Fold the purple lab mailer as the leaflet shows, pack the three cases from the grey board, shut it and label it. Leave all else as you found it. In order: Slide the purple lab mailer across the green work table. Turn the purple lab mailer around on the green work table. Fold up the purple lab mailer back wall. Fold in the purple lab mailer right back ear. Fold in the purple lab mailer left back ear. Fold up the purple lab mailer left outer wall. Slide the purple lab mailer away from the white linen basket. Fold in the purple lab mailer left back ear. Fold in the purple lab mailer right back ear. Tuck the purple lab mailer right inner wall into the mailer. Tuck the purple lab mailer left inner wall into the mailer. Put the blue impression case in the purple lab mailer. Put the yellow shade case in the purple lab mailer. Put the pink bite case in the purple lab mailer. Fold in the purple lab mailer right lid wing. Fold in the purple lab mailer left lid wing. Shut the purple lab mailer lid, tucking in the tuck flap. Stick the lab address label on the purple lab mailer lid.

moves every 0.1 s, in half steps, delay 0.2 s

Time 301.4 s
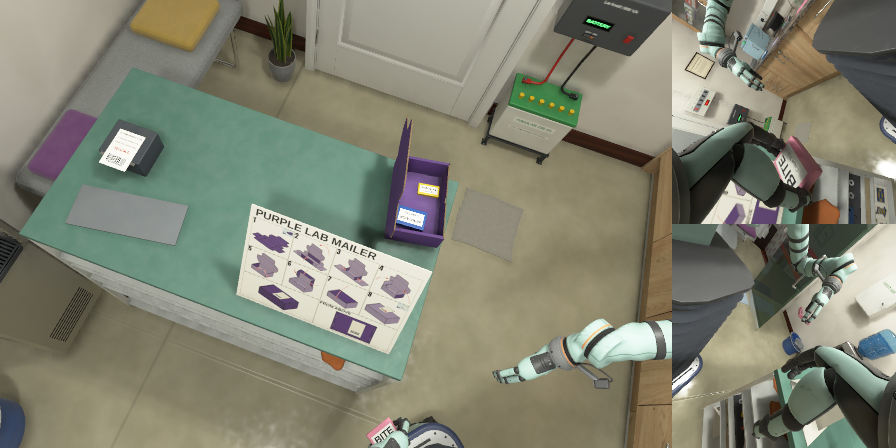C567 R624757278497600506407500463066t513500605i518579605m504579605e718694286 L552760243490598518418502443057t513494605i517423607m503426606e507746166

B510460525
B511456529
B512453531
B513449532
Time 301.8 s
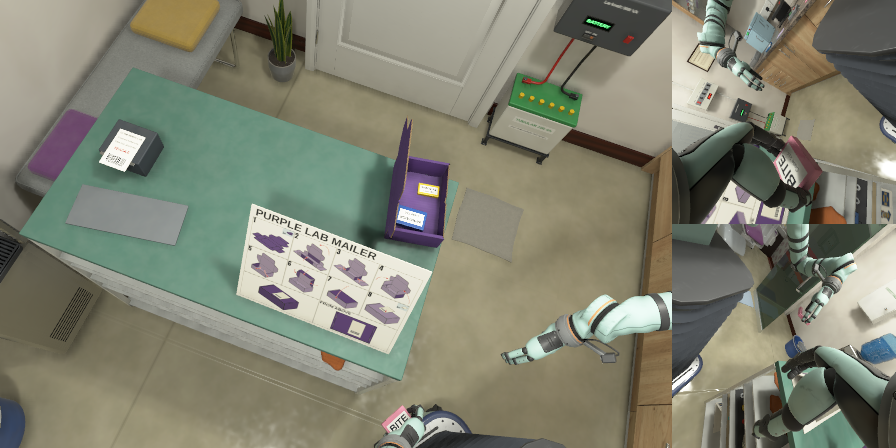C567 R630757289497600506410500457066t513500605i518579605m504579605e722694305 L561761249488598517423502437057t513494605i517423607m503426606e522746169

B514445535
B515442537
B516439538
B517437540
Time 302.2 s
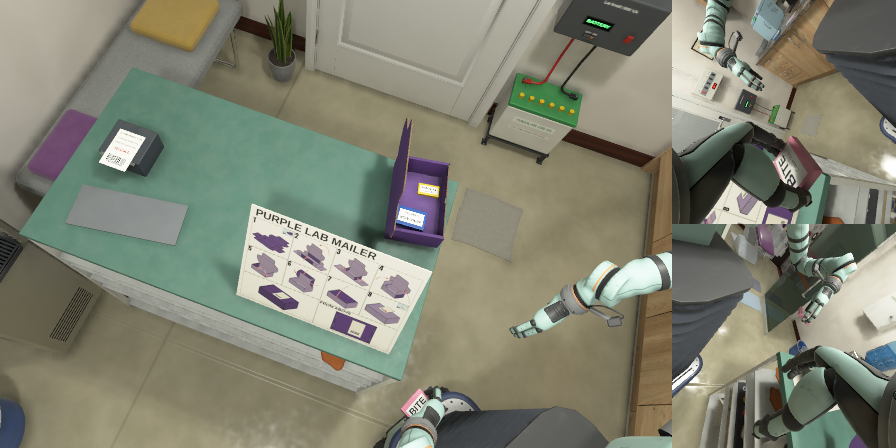C567 R636757306496600506415500447066t513500605i518579605m504579605e726694333 L572760259486598516430502429057t513494605i517423607m503426606e542746175

B517435542
B518433543
B518432543
B518431544
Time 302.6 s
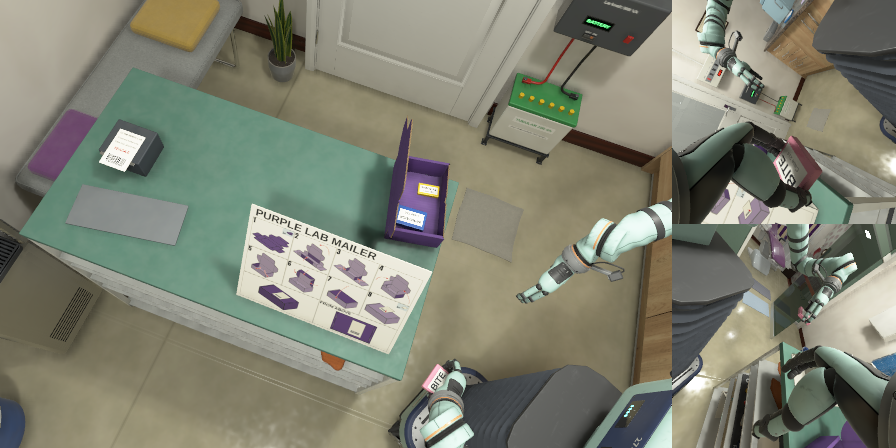C567 R642757330495600505423499436066t513500605i518579605m504579605e728694366 L585760274484598514441502420057t513494605i517423607m503426606e565746186

B519431544
B519431544
B518431545
B518431545
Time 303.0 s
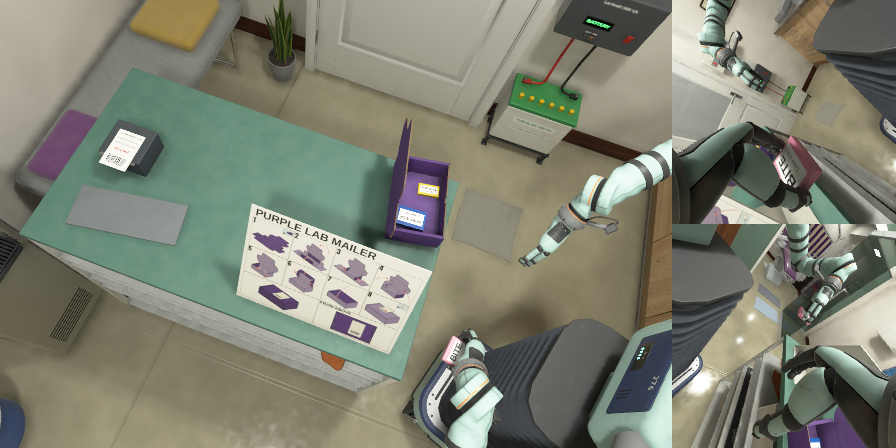C567 R645757351494600504432499427066t513500605i518579605m504579605e724694401 L595760289482598512451502413057t513494605i517423607m503426606e588746200

B518432543
B518433542
B518435541
B517437540
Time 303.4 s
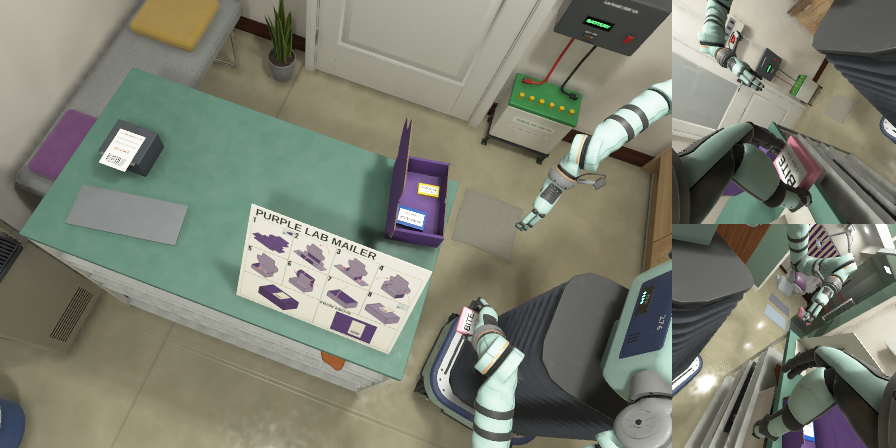C567 R644758375494600503442499418066t513500605i518579605m504579605e716694434 L603760306481598509463502407057t513494605i517423607m503426606e609746217

B516440539
B515443537
B514445535
B513448533
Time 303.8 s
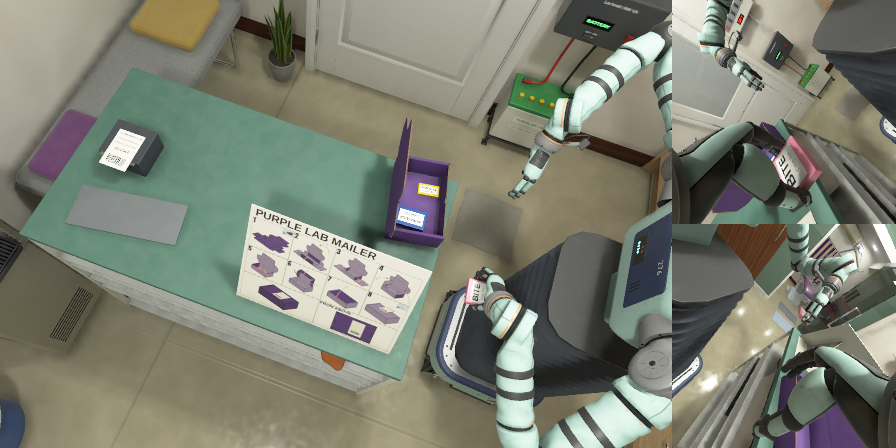C567 R640758396494600503453499412066t513500605i518579605m504579605e705694463 L609760323480598507475502403057t513494605i518423607m503426606e625746234

B512452530
B511456528
B510460526
B509465522
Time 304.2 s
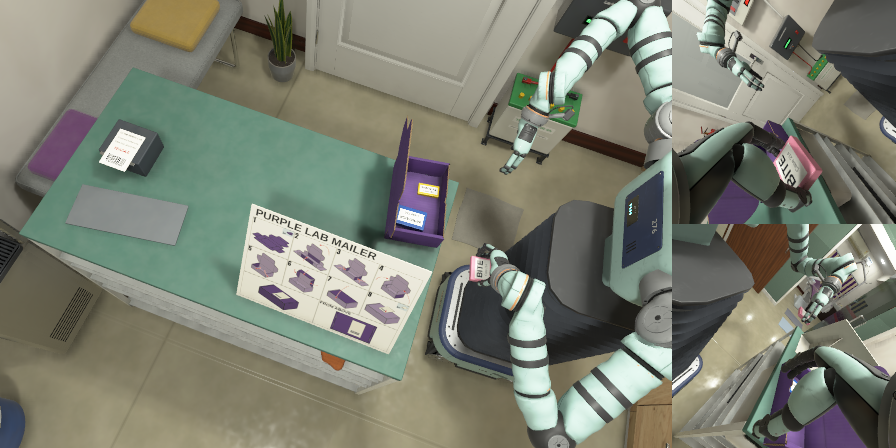C567 R636758413493600502462499407066t513500605i518579605m504579605e694694485 L612760337479598505485502401057t513493605i518423607m503426606e636746250

B508469519
B506474517
B505479514
B504484510
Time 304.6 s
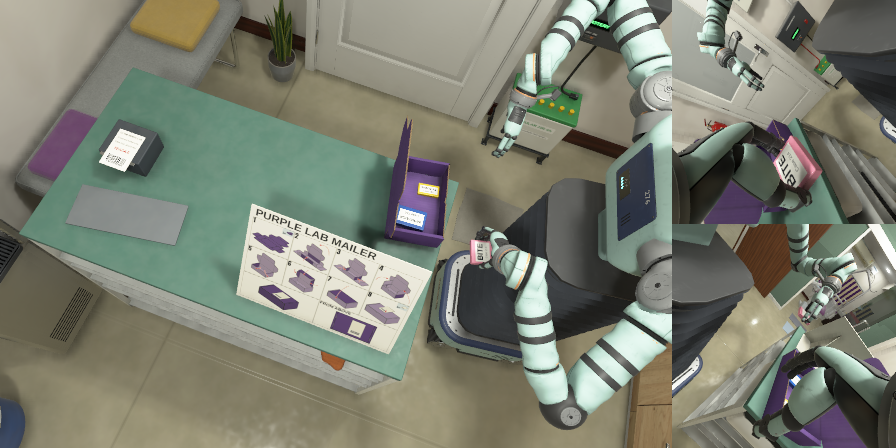C567 R632758424493600501468499405066t513500605i518579605m504579605e685694499 L613760346479598503492502400057t513493605i518423607m503426606e643746260

B503489507
B501494504
hold
hold
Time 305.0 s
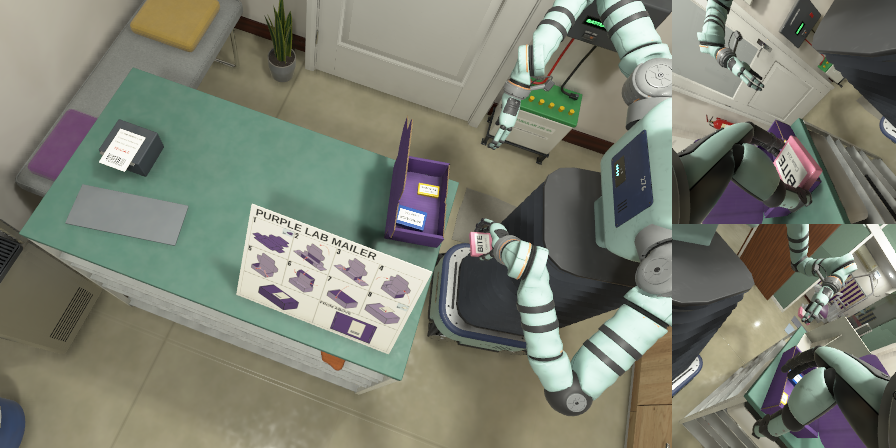C567 R630758428493600501471499404066t513500605i518579605m504579605e682694504 L613760350479598503495502400057t513493605i518423607m503426606e645746264

hold
hold
hold
Lt501485499i499500500m501510499
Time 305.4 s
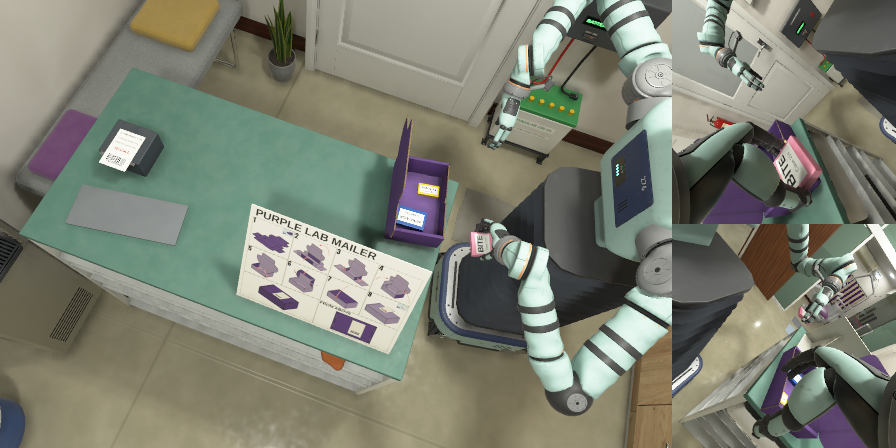C567 R630757427493600502471499404066t513500605i518579605m504579605e682694504 L613760349479598503495502400057t513493605i518423607m503426606e645746264

hold
hold
hold
hold
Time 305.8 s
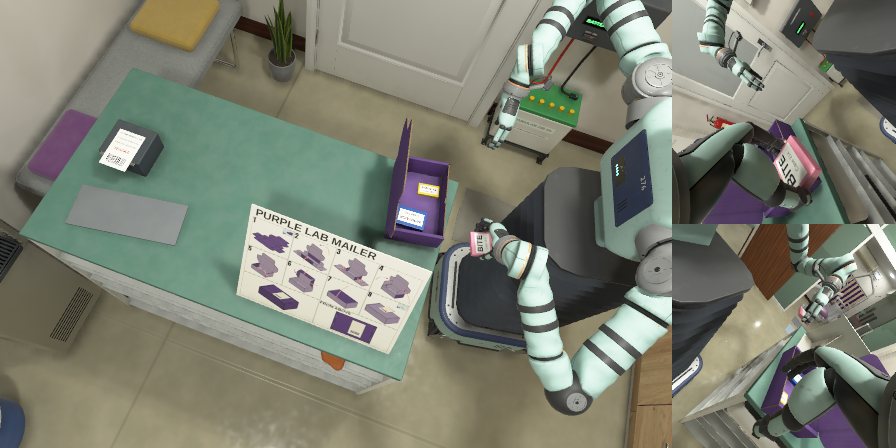C567 R630758428493600501471499404066t513500605i518579605m504579605e682694504 L613760350479598503495502400057t514493605i517422607m504426606e645746264

Lt499486499
hold
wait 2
L479506535500502500500
L457514572499504502500
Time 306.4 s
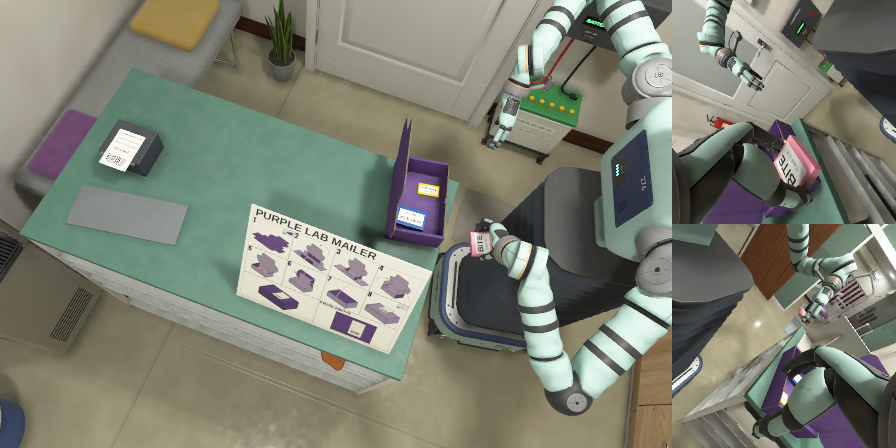C567 R630758428493600501471499404066t513500605i518579605m504579605e682694504 L613760350479598503495502400057t514493605i517422607m504426606e645746264

L448516585499504502500
L448516585499504502500e454522587
L450516584501504504500
L452516585501504504500
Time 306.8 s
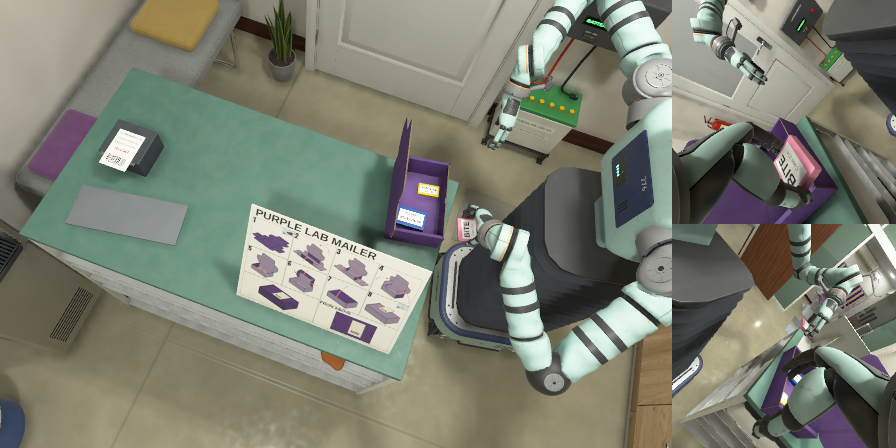C567 R629758428493600501471499404066t513500605i518579605m504579605e682694504 L601765367479598503491501400057t514493605i517422607m504426606e633750282

L453516583501504504500t498486499i501501500
L451516582501504504500
L449516583501504503500
L449520582501504503500e486496591
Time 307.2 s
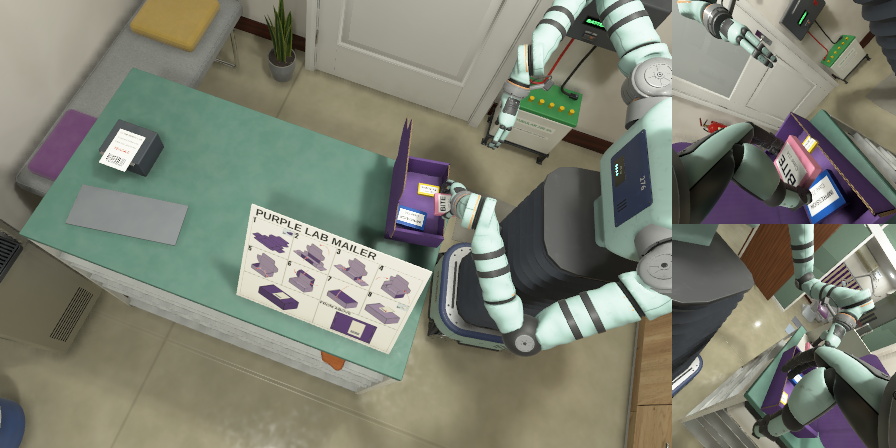C567 R630757428493600501471499404066t513500605i518579605m504579605e682694504 L591769383478598503488500401057t513493605i517422607m504426606e625751301

L455532573501504504500
L463550561
L476570542
L487582523
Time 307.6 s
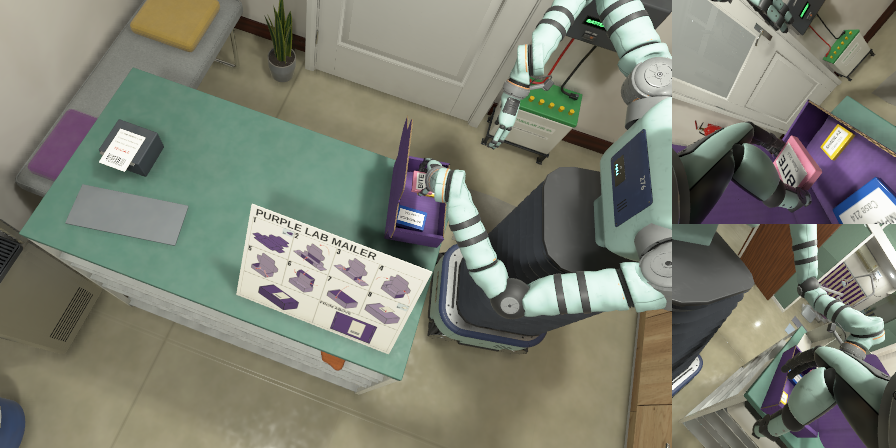C567 R630758428493600501471499404066t513500605i518579605m504579605e682694504 L579778402478597503485500401057t512493605i518423607m504426606e623750319

L495578507503502503500t501486499
L500566500
L503548497
L503526497499498502500
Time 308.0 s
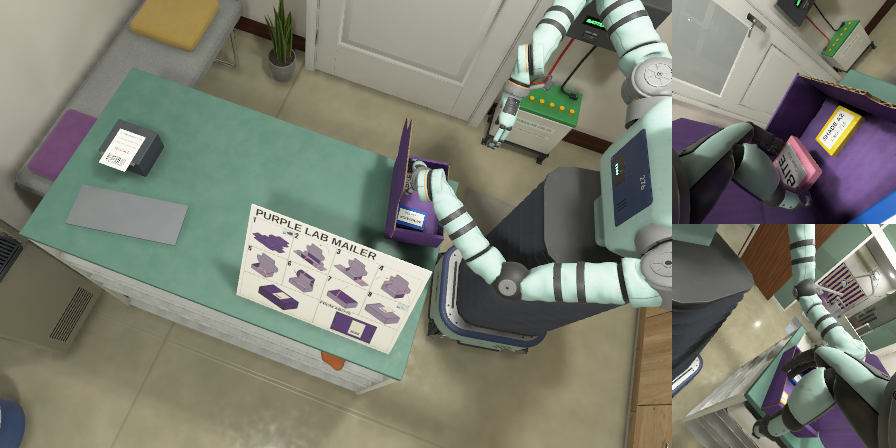C567 R630758428493600501471499404066t513500605i518579605m504579605e682694504 L577793405477597504484500401057t512493605i518423607m504426606e627755325

L501512496
hold
hold
Lt501489500m500508499
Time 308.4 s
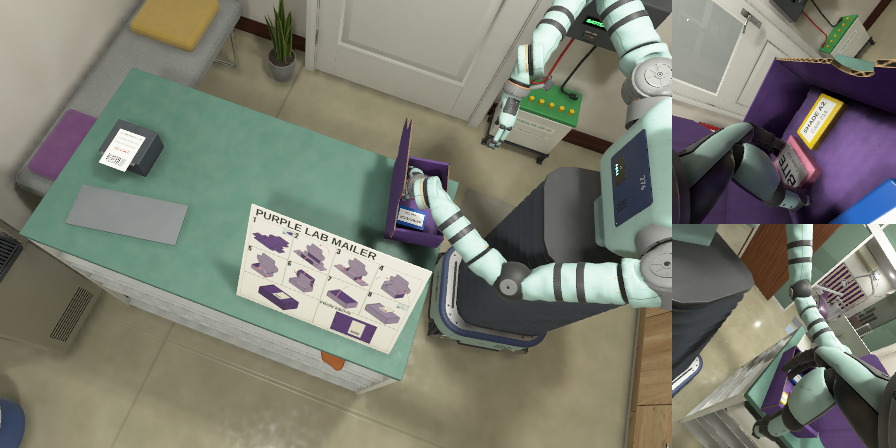C567 R630758428493600501471499404066t513500605i518579605m504579605e682694504 L577799405476597504485500401057t513493605i517423607m504426606e628756325

Lt500496500m500503500
Lt500501500i500499500m500499500
Lt500501500i500498500m500498500
Lt500501500m500498500
Lt500502500m500498500
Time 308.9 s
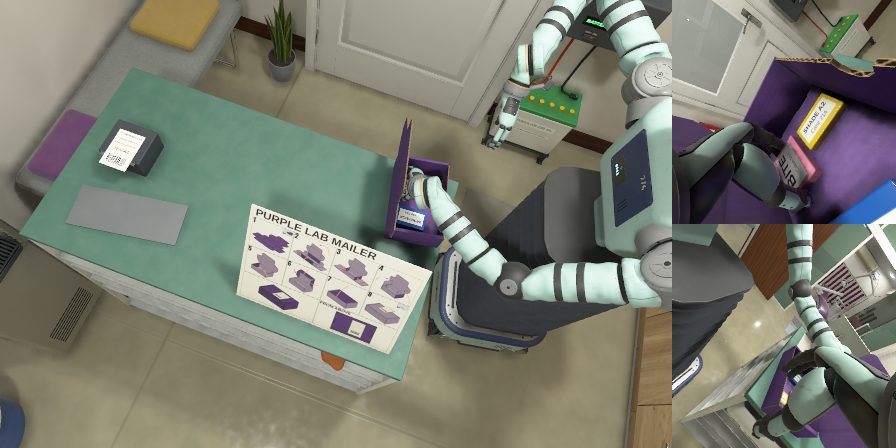C567 R630758428493600501471499404066t513500605i518579605m504579605e682694504 L577799405476597504485500401060t513495605i517422607m504424606e628756325

L501496498t500503500m500497500
L503486499t500502500m500498500
L503472497t499500500i500498500m500499500
L504450495t500503500i500495499m500498500
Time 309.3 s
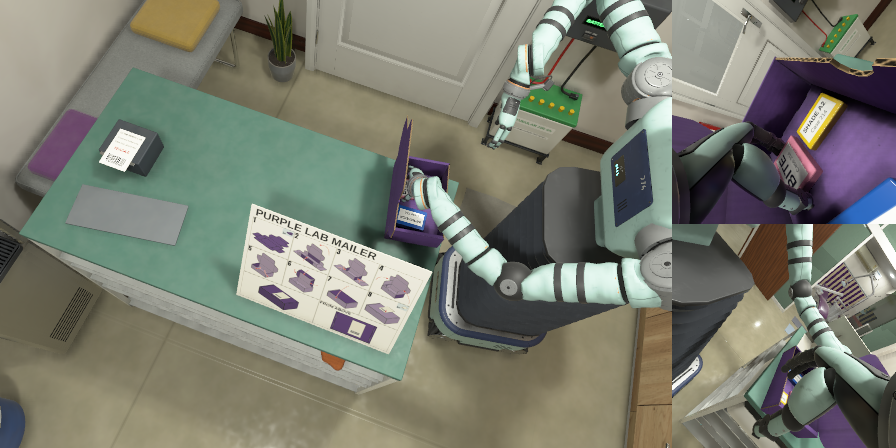C567 R630758428493600501471499404066t513500605i518579605m504579605e682694504 L577798405476597504485500401063t513498605i517422607m504422606e628756325

L506432494t500499499i500494498m499502499
L512416490i500501498m499503499e477472477
L518406481500502500500t500501500i500504500m500499500
L527408465t500495501i500501500m500502500
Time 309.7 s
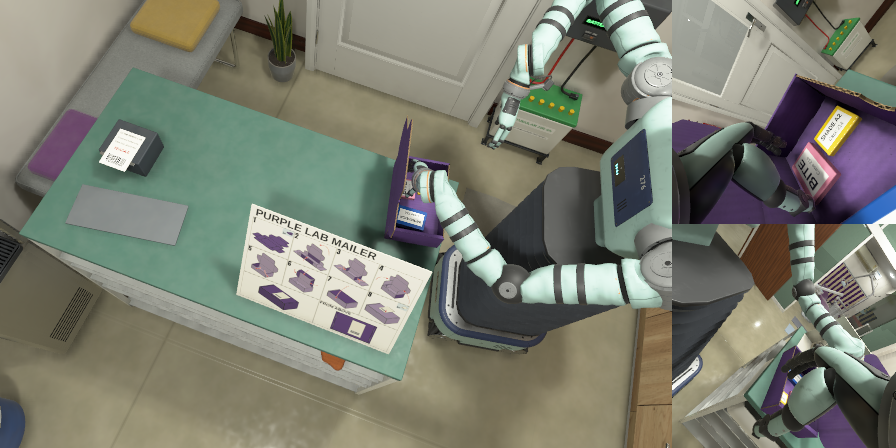C567 R630758428493600501471499404066t513500605i518579605m504579605e682694504 L578784404476597504485500401064t513497604i517418606m503423605e624752321

L537414452500502500500t500500501i500497499m500501500
L544426437499504502500t500499500i500501499
L547436428499504502500i500501499
L548440426499504502500i500503499
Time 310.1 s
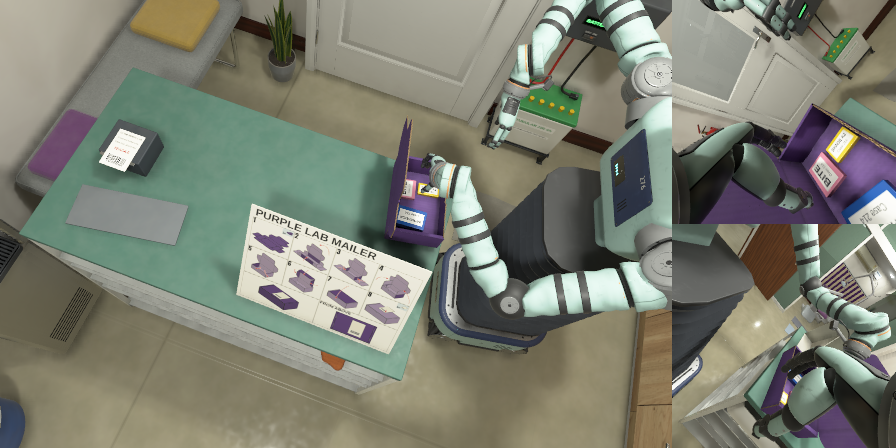C567 R630758428493600501471499404066t513500605i518579605m504579605e682694504 L586766394474596504483499401062t513496605i517420606m503424605e621747309

L546444432i500501500m500501500
L530466458t500493500i500505501m500503500
L512488485t500501500i500502500m501500500
Lt500501500m500499500
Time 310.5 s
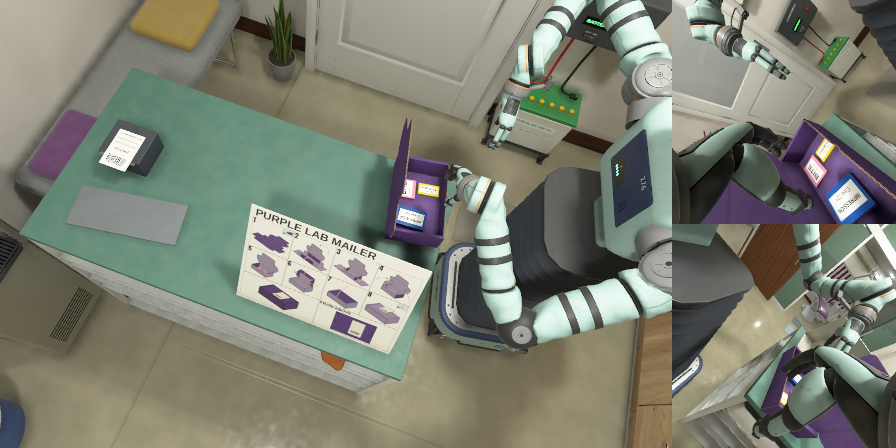C567 R630757428493600501471499404066t513500605i518579605m504579605e682694504 L595755381472596504482499402057t513494605i517424606m503426605e622742295

hold
hold
hold
Re499510502
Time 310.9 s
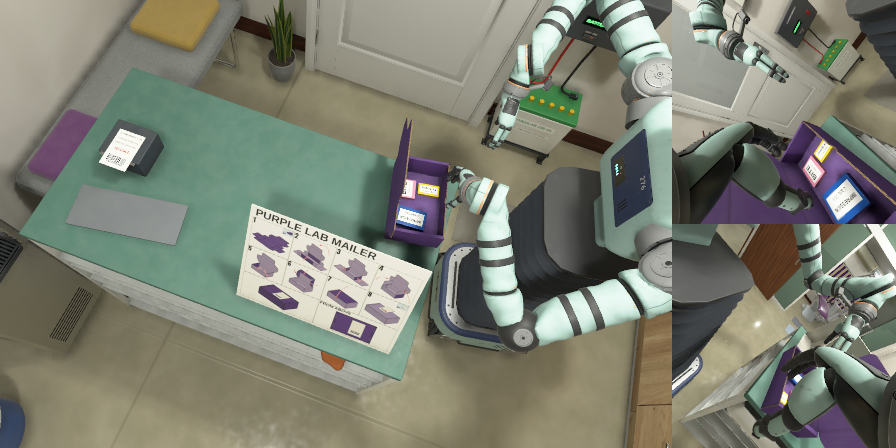C567 R630758428493600501471499404066t513500605i518579605m504579605e682694504 L595755381473596504482499402060t513496605i517424605m503424605e622742295

Re502532505
Re504552508 Le499502502
Re506564506
Re507564505
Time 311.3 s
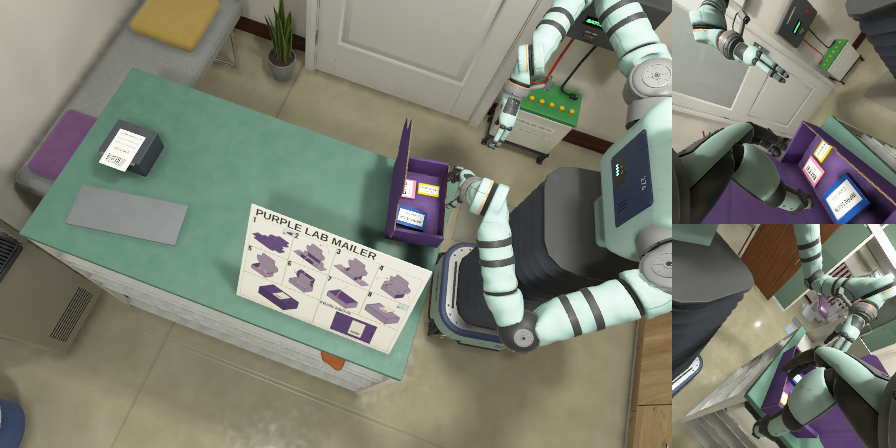C567 R630758428493600501471499404066t513500605i518579605m504579605e683701505 L595755381473596504482499402060t513496605i517424605m503424605e621742295

Re506566502
Re503574497
Re500584489
Re500592483
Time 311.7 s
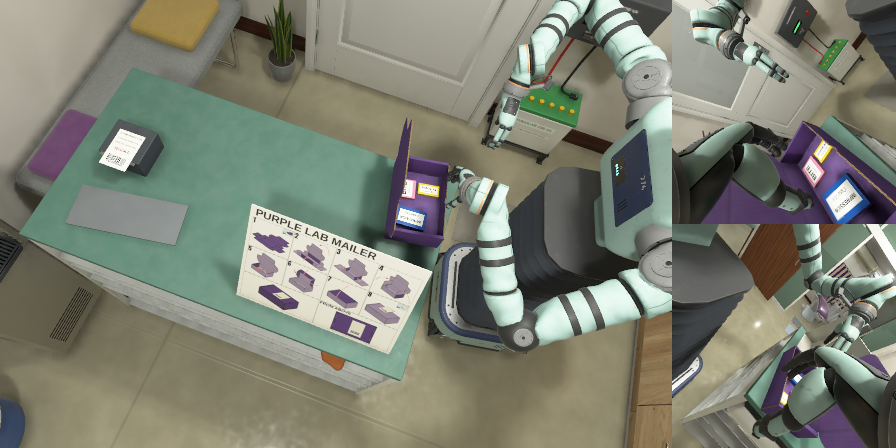C567 R630757428493600501471499404066t513500605i518579605m504579605e684715505 L595755381473596504481499402060t513496605i517424605m503424605e622742295

Re496594475
Re496578475
hold
Re496512494
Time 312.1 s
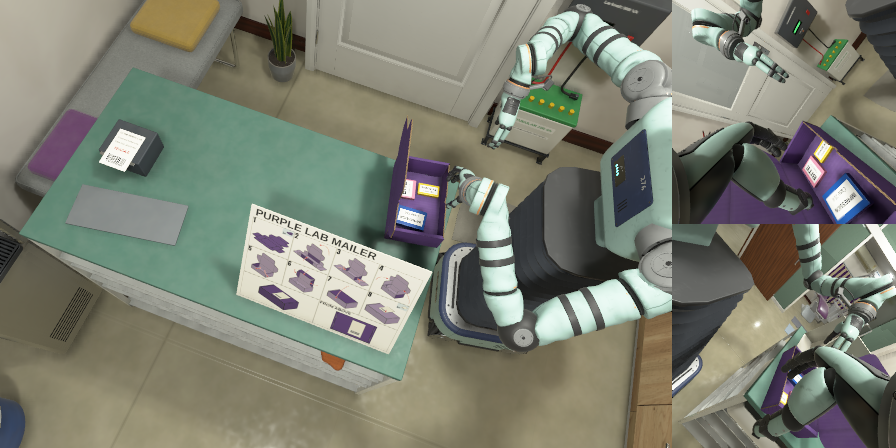C567 R630758428493600501471499404066t513500605i518579605m504579605e685735501 L595755381473596504481499402060t513496605i517424605m503424605e622742295

hold
hold
hold
Le496488492
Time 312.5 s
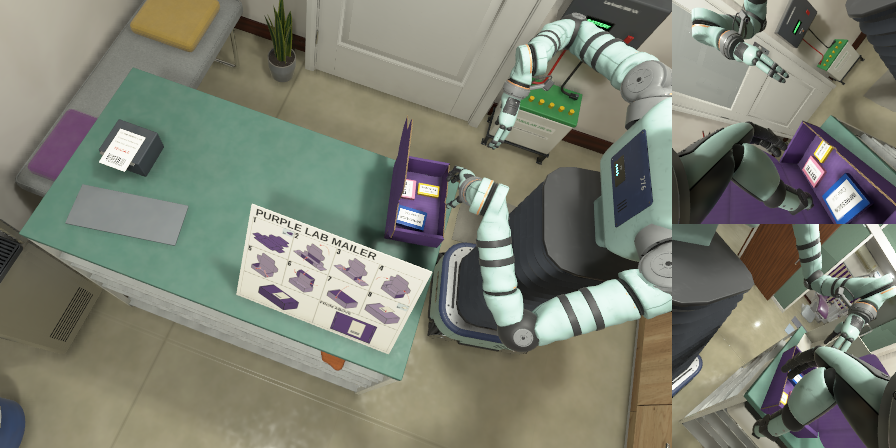C567 R630758428493600501471499404066t513500605i518579605m504579605e684736500 L595755381473596504481499402060t513496605i517424605m503424605e622742295

Le490464481
Le486448474
Le487450476
hold
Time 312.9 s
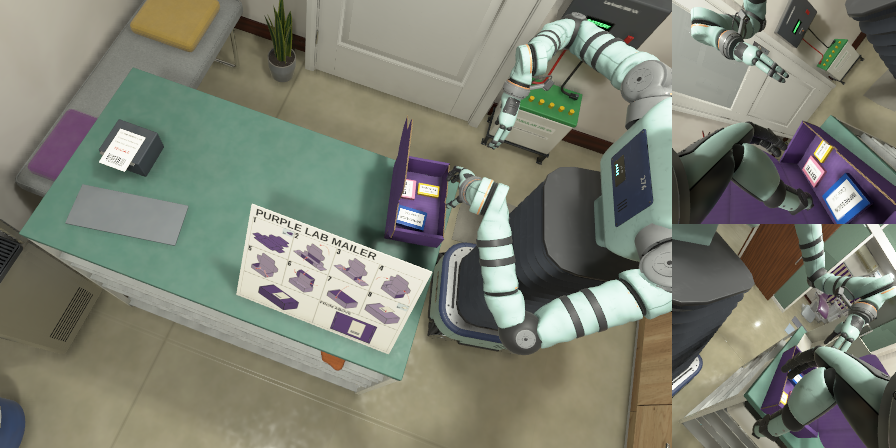C567 R630758428493600501471499404066t513500605i518579605m504579605e684736500 L595755381473596504482499402060t513496605i517424605m503424605e620735291

hold
R461478507502492505500t500499500i500499500m500499500 L487480459501502498500
R421458514505484510500t500502500i500498500m500498500 L472466418499504496500
R406452513504480512500t501514501i500490501m500494500e426484475 L467462403498506495500
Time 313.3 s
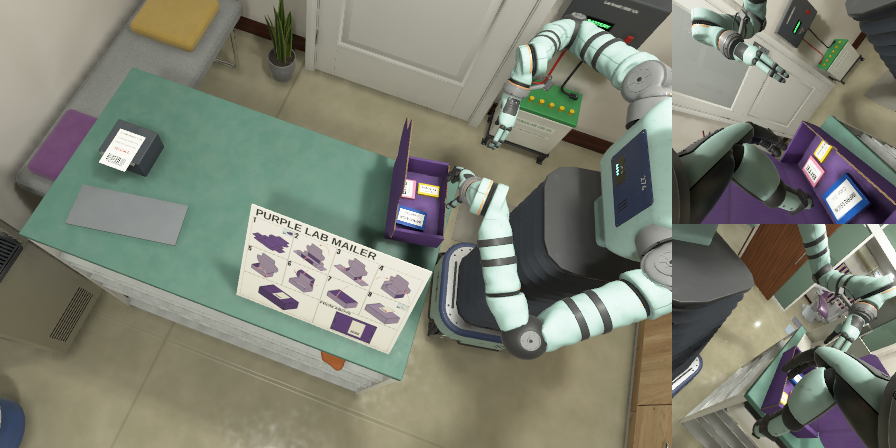C567 R626756429491600502474500403066t513500605i518579605m504579605e681735500 L594753378473596504481499402060t513496605i517424605m503424605e620731287

R406454513504480512500t500503500i500497500m500497500e427486472 L466462407498506495500
R410462508505476508500t500505500i500496500m500497500e424482464 L463468431495514496500
R415470501508470507500t500495499i500502499m500501500e419480454 L457476461492522497500
R416476497508466507500t500502500i500497500m500498500 L452480480492526497500
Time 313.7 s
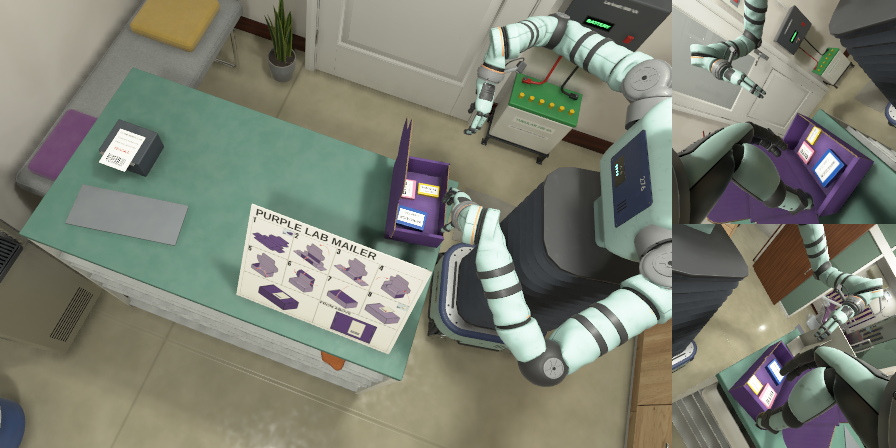C567 R605747431485599503490501400056t513506605i518574606m504575605e665731493 L586746359477597504474498403060t513496605i517424605m503424605e623724276

R417482494506464506500t500497499i500502500m500501500 L452484491492528497500
R426488488507464505500 L452490508493532502500
R437494481509464503500 L454496526492534504500
R444498480510464502500 L455498535490534503500
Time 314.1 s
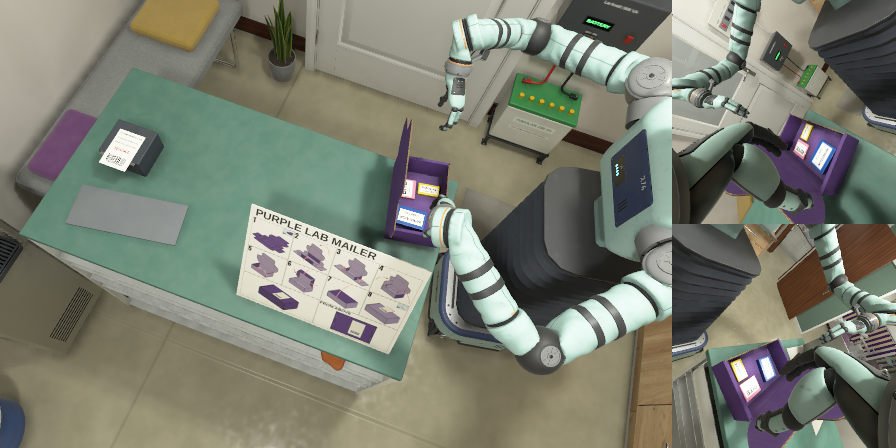C567 R586743429481598502518506402057t513504605i518574606m504575605e648725480 L574743357479598504453494412060t513496605i517424605m503424605e617719285

R445500480508466501500 L454498539490534503500
R447504481508468501500 L457502538492534504500
R455510484508470501500 L464512534492530504500
R479532488504482501500 L484532520495516502500
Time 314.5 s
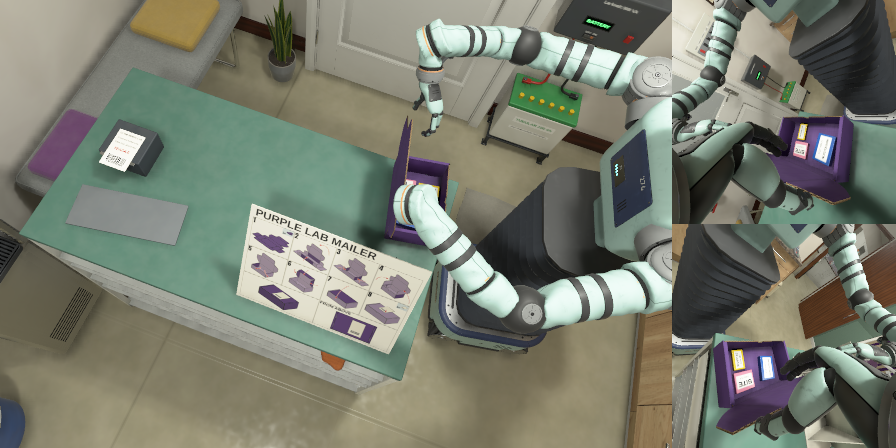C567 R573744425481598503543511411059t513503604i518575605m504575605e636717463 L563744365480598504431489428060t513496605i517424605m503424605e611714306

R502550494501496503500t500501500i500499500m500499500 L502550505t500501500i500501500
R508542496499510504500 L509542499501490503500t500497500i500504500m500502500
R508524496497520503500t500502500i500498500m500498500 L508524501504480501500t500499500i500502500
R506508496495528502500t500506500 L506508502506472500500t500496500i500503500
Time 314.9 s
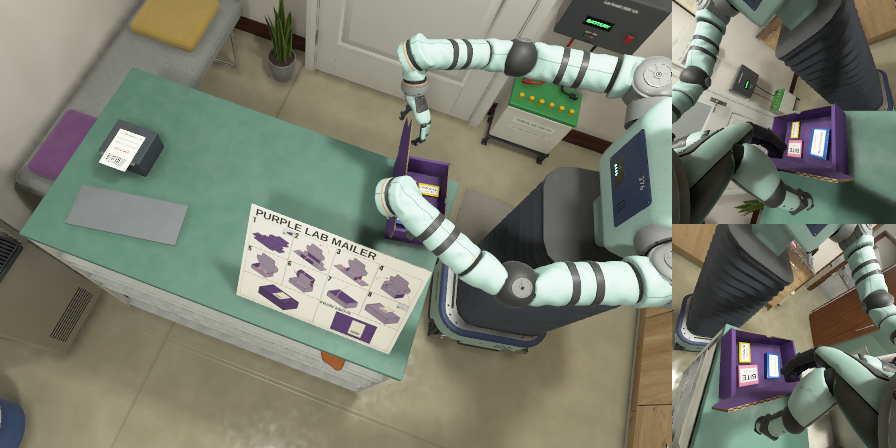C567 R570753423480598503547512413059t513503604i518575605m504575605e634721459 L561753367480598503428487432059t513497605i517425605m503424605e610717311

R503498497493534502500t500503500m500498500 L504498501508466501500t501489500i500508500m500505500
R506496500492536504500t500505500i500498500 L506496500510464502500t500500499i500501500m500501500
R511496500492536505500t500511500i500493500m500496500 L510496497510464502500t500493500i500507500m500504500
R513496498491534507500t501520498i500487499m500493499 L513494494509464503500t500501500i500499500
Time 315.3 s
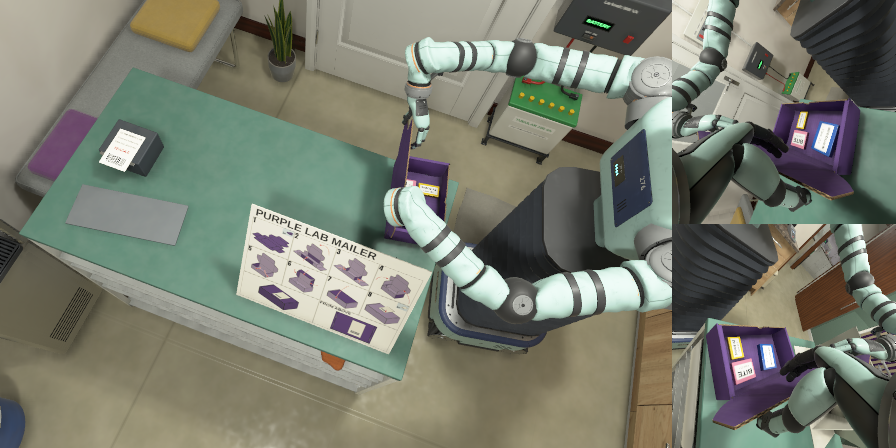C567 R571755423478598504521508403052t512508604i518573605m504573605e638726465 L562755368478597504450492414049t513490605i517431605m503428605e612722303

R515496501491534507500t503530493i500480497m500488498 L515494495511464506500t500498500i500502500
R515494499491536507500t504532490i500479495m500485497 L514496497511466504500t501496500i500503500m500502500
R512494496491536507500t504520494i500487497m499486498 L513494498512466502500t503482498i500511499m499505499
R510496495491536507500t502508499i500497500m499491500 L512494502512464502500t505469493i500519496m499508498
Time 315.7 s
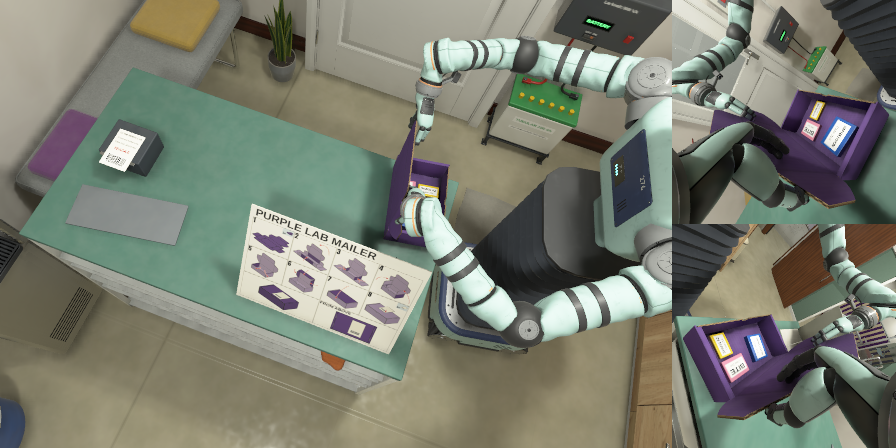C567 R573754423474597504497503400019t512527602i518554603m504565604e645732473 L564754367474596504472497404048t510492604i517433605m504430605e616726292

R509496493490534505500t501501501i500503502e521528512 L511496504512464502500t506462488i500521494m499511497
R509496493490534505500t501497502i500506502m500499501 L509496503512464502500t505471490
R510496491492532505500t501495502i500505502m500500501 L511496506512468502500t504478491i500510497m500510498
R516496491494516504500t501494502i500505502 L518496504506484502500t502487495
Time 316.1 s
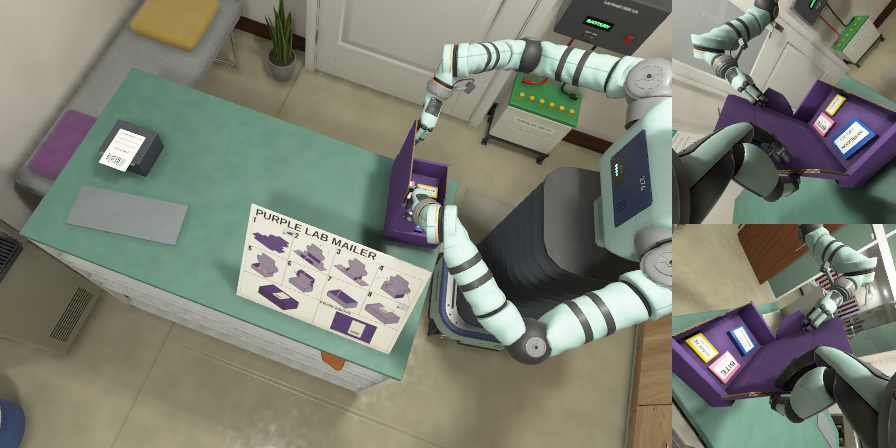C567 R575754422471596505467495406015t512527603i518553604m504556604e651737477 L566754367470595505503506400005t513465599i517454600m504441602e619729285

R522500491499500502500t501497501i500502501 L523500502499502502500i500507498m500504500
R520502492504490501500i500498501m499497501 L521502501497510503500t503487494i499509497
R515504493506484500500i500496500 L518502502495516502500t503481490i499514494m500508499
R508502495506484500500i500496500m500496501 L512500502495516502500t503480490m500509499
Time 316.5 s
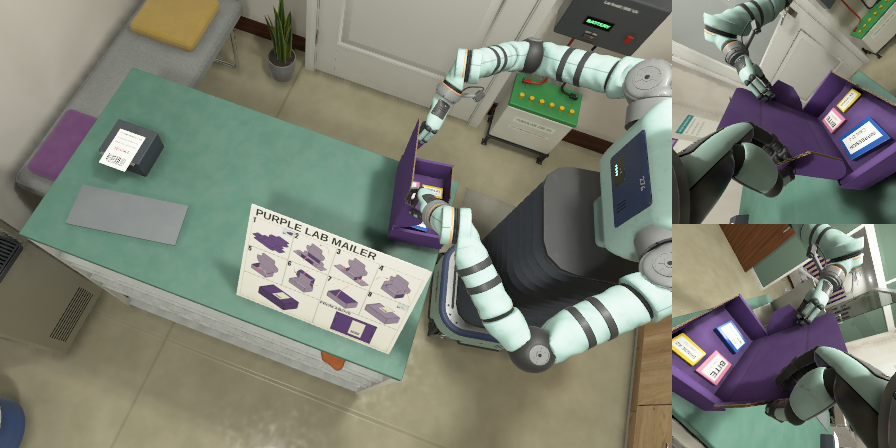C567 R578754421469595505468494406022t510520605i518555605m503555605e653739479 L570754367468595505502506400002t513464600i517454601m504446602e621730283

R504500495504486499500i500495500m500495500 L505500504495514502500t504479489i500515494
R502498494504486501500t502503500i500495500m500495500 L502498505495514502500t505477488i500516493m500506499
R502498494506486502500t502510498i500497499m500498499 L503498503495514502500t505476487
R502498494506486502500t504524493i499490495m500496497 L505496504497512503500t505475486i500517491m500505498
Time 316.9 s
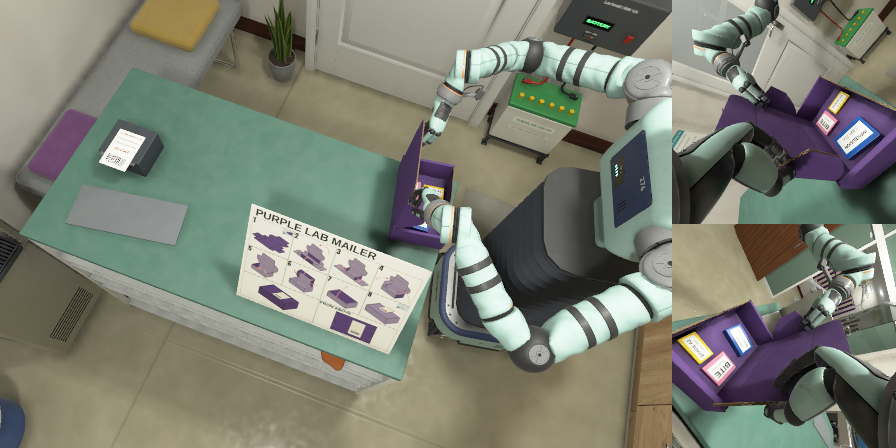C567 R579754420467594505478497402018t511518605i518549605m503549605e653738479 L571754368467594506491503400000t513465601i516456603m504451603e620730284

R502498494504488501500t505536485i499484491m501492495 L504496506497512503500t504474486i499518491m500506498
Rt505536483i499484491 Lt504474485m500505498
R503496497502496501500t504529485i500489494m500493497 Lt503473485m500502500
R503496497t504526487i500488494
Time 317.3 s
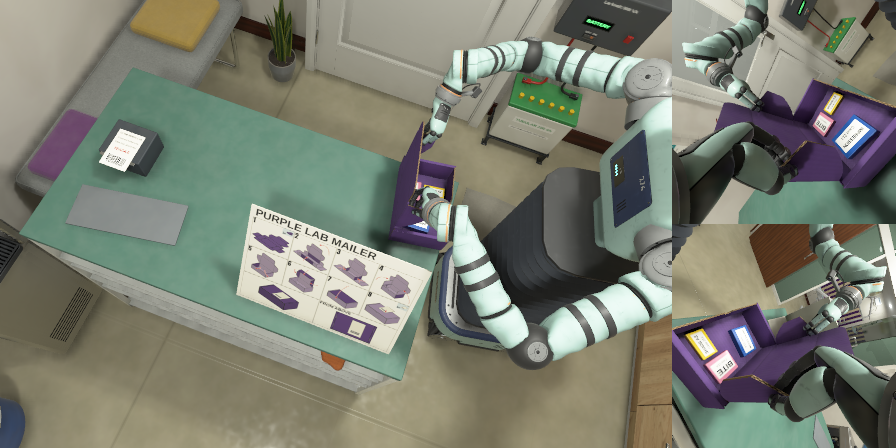C567 R579755420466594505484500401000t513532602i516541601m504544602e652738478 L571754368466594506485501401000t515465602i518456603m504455602e620729285

Ri499487494m500494498 Lt502473484i498519489m500501500
Rt503526486
R504498495 L508498503499502504500
R519506490503500514500i499486492 L522506504501502515500
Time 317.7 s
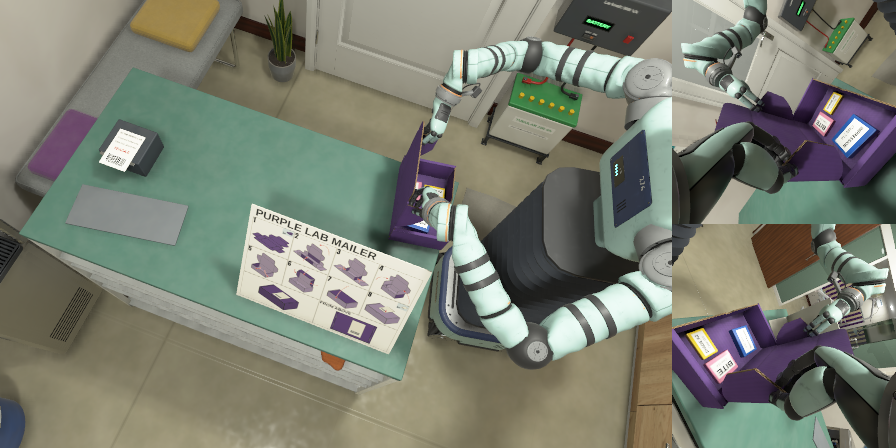C567 R579754420466594505485500401000t514532603i517541602m504544603e652738478 L571754368466594506485501401000t515465602i518455604m503454603e620729285

R535514481504500529500 L538514507504500529500
R540518478505498534500 L546518508505500534500
R535522479506498532500e544558495 L542522509506502532500m500504497
R532528482506498532500t502528485m500499499 L536526507506502532500t500473484m500503498
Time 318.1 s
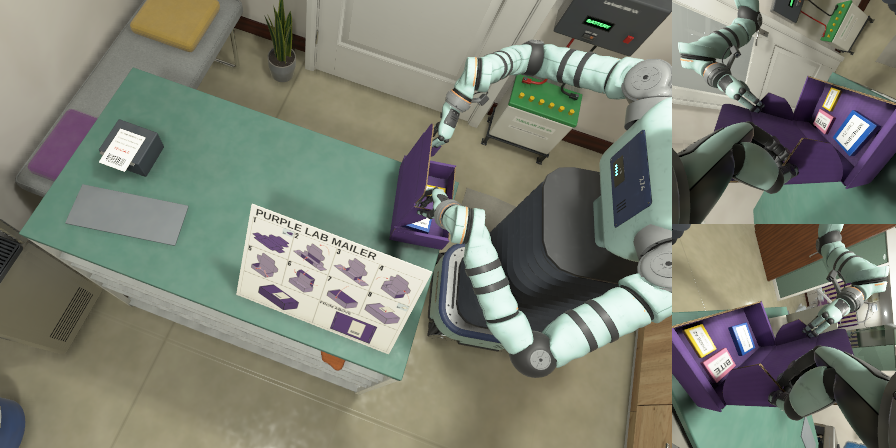C567 R584756417450586508484500401000t515531603i518541602m504541602e659745481 L577757369449586508486500401000t516465602i518455604m503455602e625735280

R533534486507498534500 L535532502505502534500
R533540491506498536500t500527485m500499499 L535538498504502536500
R531540490506498536500 L533538497506502536500
R531540492508500537500 L533538497506500536500
